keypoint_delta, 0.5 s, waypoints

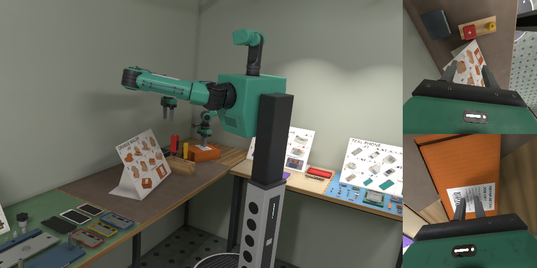R 65 706 2285, -1 100 -1, -61 0 79, 20. L -168 455 1969, 0 100 0, 60 -1 -80, 60. Base. Camera 801, 2 26 96, 100 -7 0

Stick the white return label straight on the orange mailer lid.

R500502499513501486489501517 L501500500 B500500500
